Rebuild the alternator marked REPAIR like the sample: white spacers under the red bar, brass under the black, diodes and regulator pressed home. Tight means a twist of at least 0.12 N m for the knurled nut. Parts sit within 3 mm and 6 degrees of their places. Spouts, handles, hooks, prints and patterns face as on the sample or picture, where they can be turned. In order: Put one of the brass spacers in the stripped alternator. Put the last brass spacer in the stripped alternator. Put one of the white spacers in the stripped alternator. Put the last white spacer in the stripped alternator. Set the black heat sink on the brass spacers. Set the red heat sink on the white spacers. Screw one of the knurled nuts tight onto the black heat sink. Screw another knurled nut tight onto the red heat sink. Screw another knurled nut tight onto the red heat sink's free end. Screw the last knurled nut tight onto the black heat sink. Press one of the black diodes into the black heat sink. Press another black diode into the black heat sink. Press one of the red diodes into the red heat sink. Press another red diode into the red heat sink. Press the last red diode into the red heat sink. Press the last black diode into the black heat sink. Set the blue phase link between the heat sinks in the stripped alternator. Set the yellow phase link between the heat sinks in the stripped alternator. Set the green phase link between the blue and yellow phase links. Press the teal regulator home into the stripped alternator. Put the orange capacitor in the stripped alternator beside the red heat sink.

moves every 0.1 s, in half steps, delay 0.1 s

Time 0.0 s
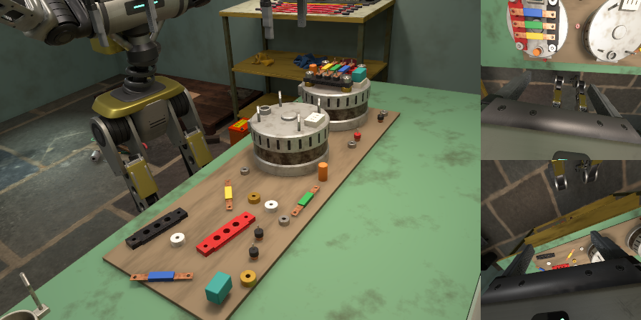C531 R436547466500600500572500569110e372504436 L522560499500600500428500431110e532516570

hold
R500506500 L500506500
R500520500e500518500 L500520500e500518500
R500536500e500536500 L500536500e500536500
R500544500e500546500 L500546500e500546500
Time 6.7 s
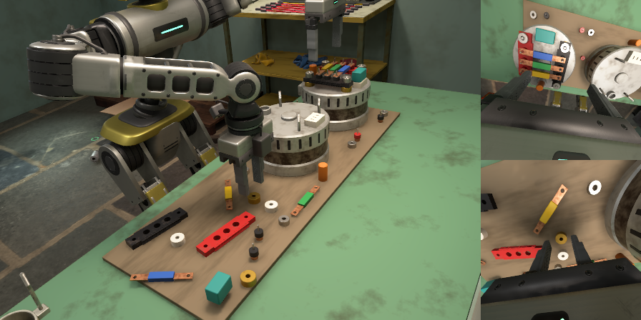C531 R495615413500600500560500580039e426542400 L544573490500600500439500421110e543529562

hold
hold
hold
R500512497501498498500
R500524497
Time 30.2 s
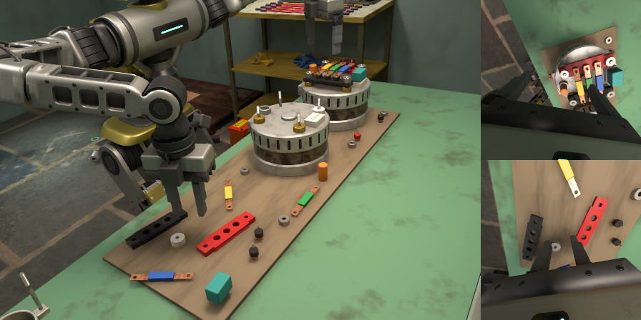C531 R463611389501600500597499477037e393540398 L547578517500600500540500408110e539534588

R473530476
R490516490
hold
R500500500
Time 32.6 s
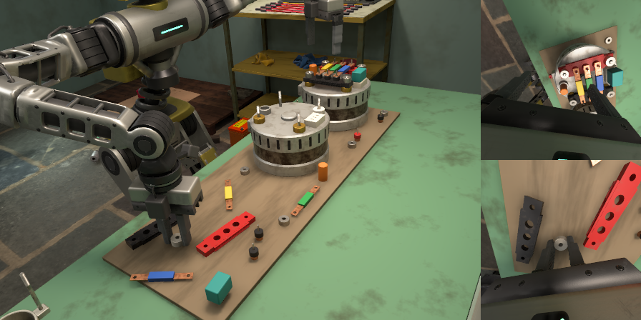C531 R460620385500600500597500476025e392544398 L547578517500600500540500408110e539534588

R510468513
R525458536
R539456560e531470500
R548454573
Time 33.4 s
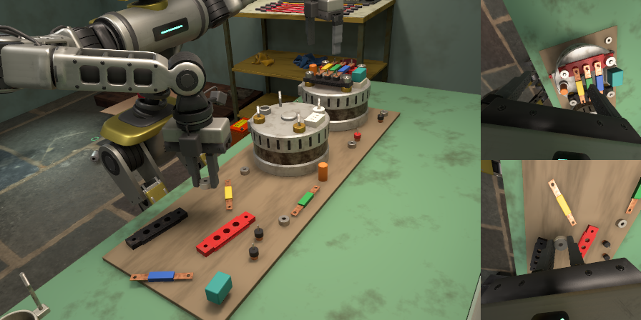C531 R476602410500600500597500476025e406533398 L547578517500600500540500408110e539534588

R553456580e565464515
R553456580e569460520
R553454580e569464526
R553456580e570470529
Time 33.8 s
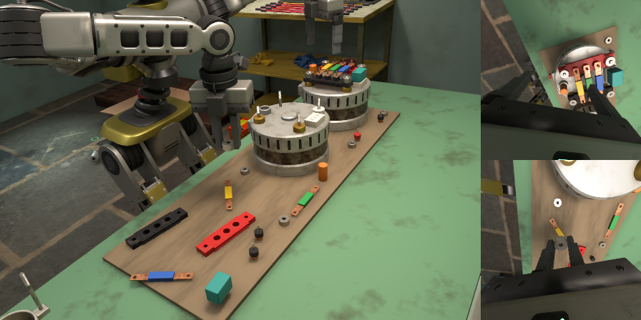C531 R488592428500600500597500476025e421525403 L547578517500600500540500408110e539533588

R553456580e570470534
R555458581e571470540
R554464583e571474546
R557476585e573482550
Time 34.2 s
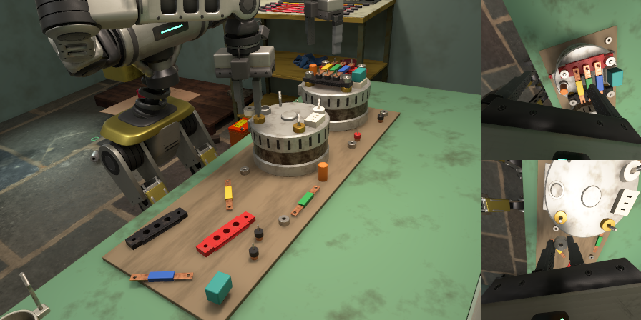C531 R499583446500600500597500476025e437519411 L547578517500600500540500408110e539533588

R558486587e574488555
R557494585e571494558
R550498577e562498556
R537506556
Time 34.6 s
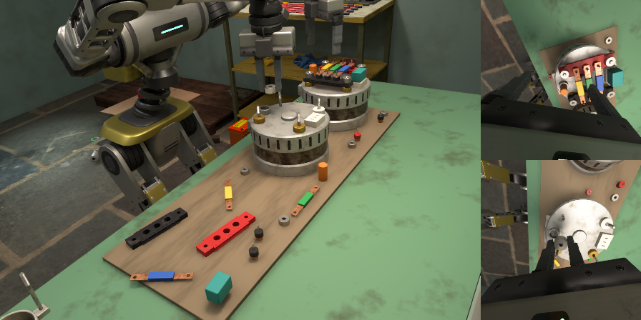C531 R511581464500600500597500476025e452517424 L547578517500600500540500408110e539533588

R520514532
R508510512
hold
hold
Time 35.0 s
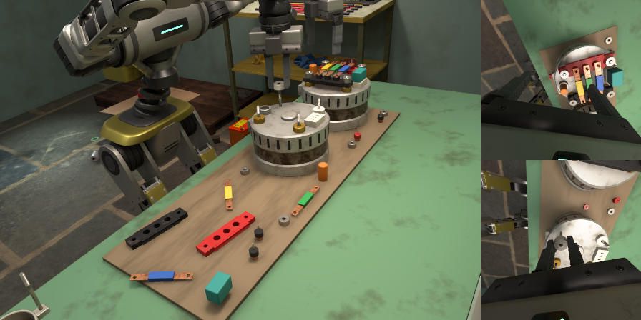C531 R514583468500600500597500476025e456518427 L547578517500600500540500408110e539533588

hold
R501508498
R501518498500498500500
R498524499
R500526500
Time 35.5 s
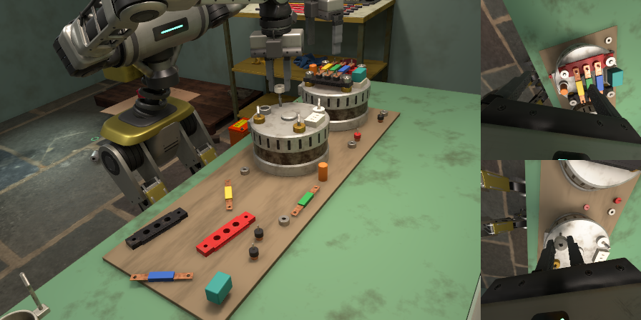C531 R514586468500600500597500477025e456520427 L547578517500600500540500408110e539534588

R500530500
R500534500
R500532500
R500526500
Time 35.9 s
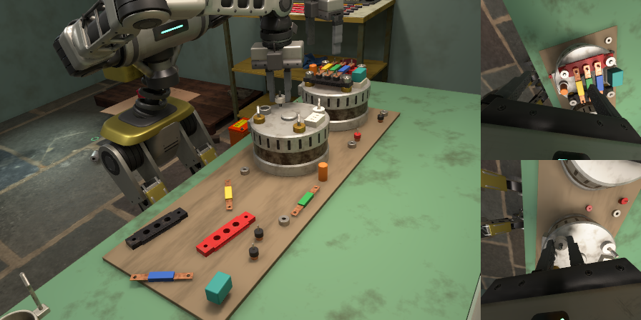C531 R514593468500600500597500477025e458523426 L547578517500600500540500408110e539534588

R500514500
hold
hold
R500502500502500501510
R500502500502500501506
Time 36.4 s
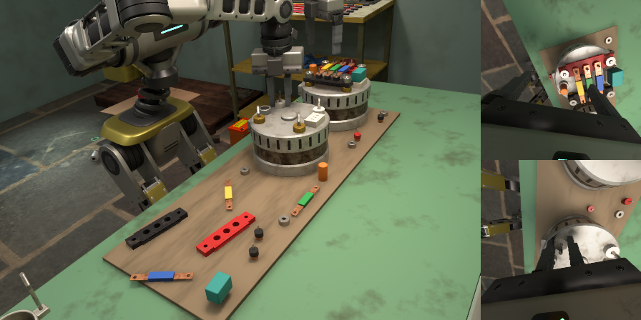C531 R514594468500600500597500477025e458524426 L547578517500600500540500408110e539534588

hold
hold
R498490499
R498472499
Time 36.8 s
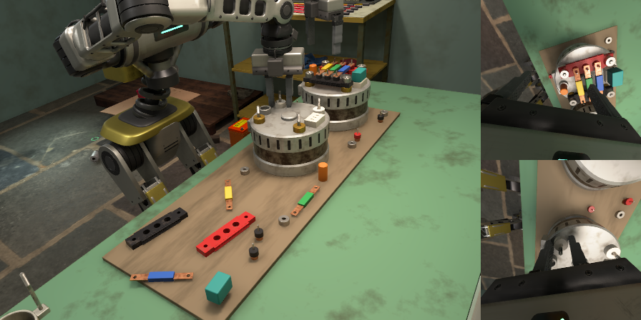C531 R514594468500600501597500477031e458524426 L547578517500600500540500408110e539534588

R495456493498502499500
R489444485500506500500
R473448470499510502503
R454466449499512502500e445474466
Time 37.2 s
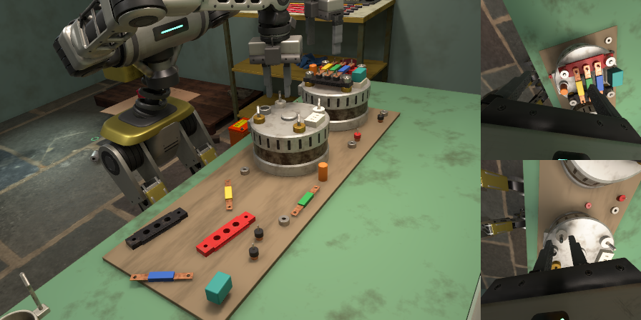C531 R511583465500600500596500473034e453519424 L547578517500600500540500408110e539534588

R440484435500514500500e428482452
R433494427500516500500e419492447
R433504427500516500500e420502450
R439512432500514500500e426510455
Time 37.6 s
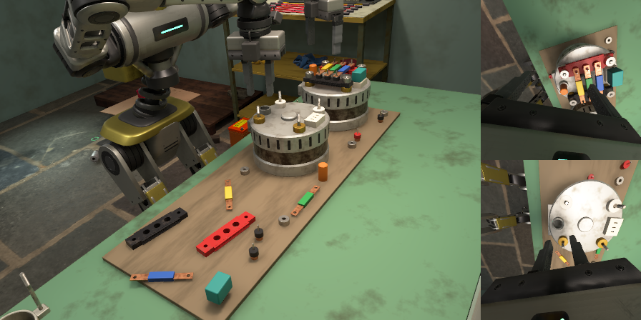C531 R497582450500600500593500462034e436517413 L547578517500600500540500408110e539534588

R441522433499514502503e429516460
R439534432500516503500e431522464
R435542431502516501503e424528466
R436544430500516500500e422532469
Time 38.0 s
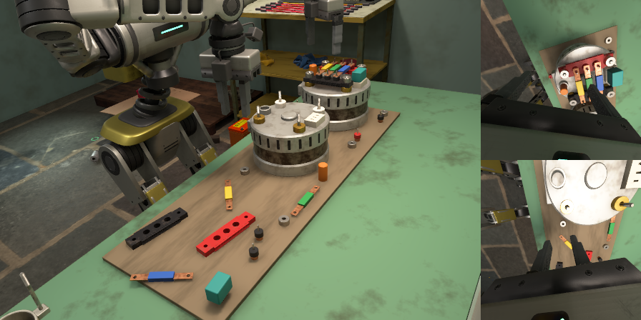C531 R486587437500600501588500453038e420521404 L547578517500600500540500408110e539534588

R436544430499516502500e422534475
R436544430499516502500e423536481
R436544430500516500503e421538487
R436544430500516500500
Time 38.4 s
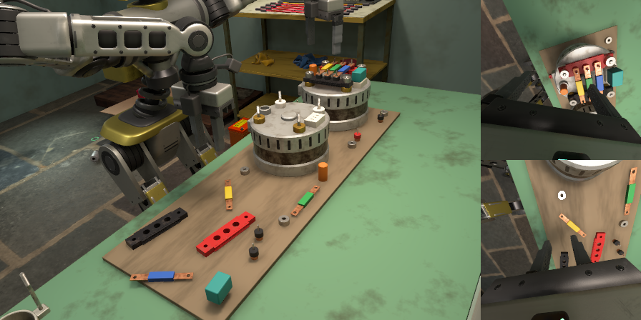C531 R470598419500600501581500441041e402529399 L547578517500600500540500408110e539533588

R436542430499516502500
R436544430499516502500e425556500
R438544431500516500503
R436542432500516500500
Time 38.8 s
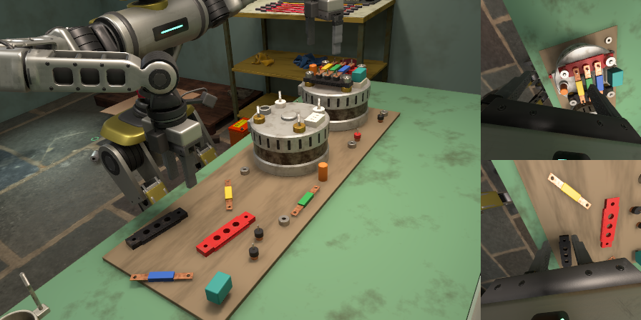C531 R458607406500600501574501433044e385541400 L547578517500600500540500408110e539534588

R449538445499514502500
R470534465499508502500
R486524483
R495510493
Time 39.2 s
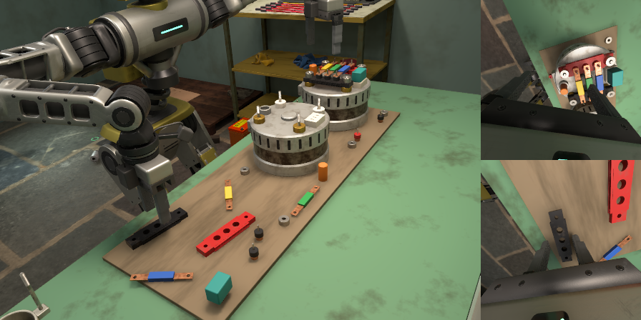C531 R449615396500600501569501427044e379545401 L547578517500600500540500408110e539534588

hold
hold
hold
R500510500498502499500
R499522502
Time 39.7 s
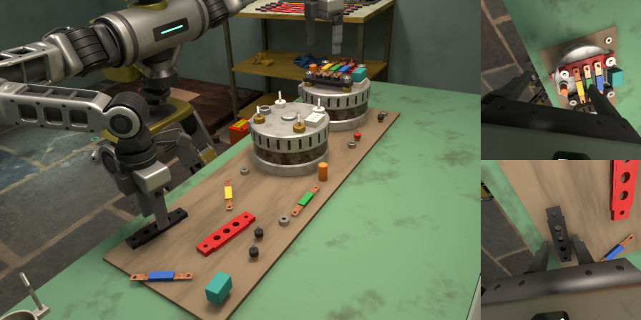C531 R449615395500600500569500427044e378546401 L547578517500600500540500408110e539534588

R499526502
R500522500
R500514500
hold
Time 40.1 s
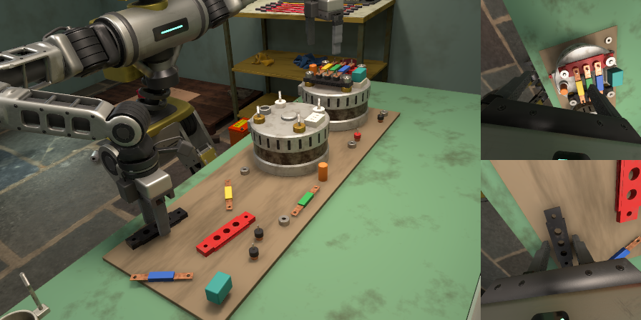C531 R449620396500600500568500427044e379546401 L547578517500600500540500408110e539534588

hold
R500498500500500500482
hold
hold
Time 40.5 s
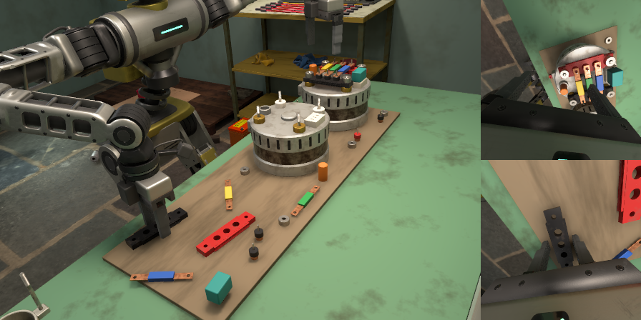C531 R449620396500600500568500427031e379546401 L547578517500600500540500408110e539534588

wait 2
R501500498500500500492
hold
R500500500
hold
